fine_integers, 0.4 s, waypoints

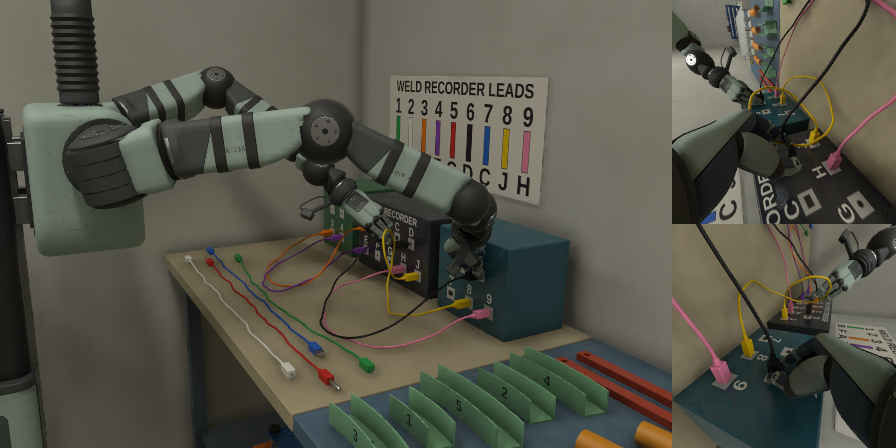R 675 -275 112, 62 3 -78, -4 100 1, 0, tips 15 32 103, 13 52 106, 5 38 53, -8 36 47. L 625 -32 118, 64 1 -77, -1 100 1, 13, tips 13 -21 105, 13 -57 105, 5 -36 62, -8 -33 55. Base. Camera -24 -1123 466, 43 87 -24, 90 -44 0
67496,-27520,11195,-456,24713,233,0,1532,3219,10342,1313,5155,10646,540,3800,5315,-835,3607,4710,62493,-3153,11822,-29,24455,117,1283,1280,-2140,10461,1256,-5738,10509,506,-3628,6226,-848,-3344,5508,0,0,0

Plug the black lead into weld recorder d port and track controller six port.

67425,-27433,11452,-437,24657,244,0,1860,6784,8072,2288,811,7705,539,3802,5306,-836,3623,4741,61725,-4072,12947,107,24380,-245,1218,1288,-2121,10464,1232,-5600,10349,504,-3631,6242,-849,-3410,5503,3,-10,-2
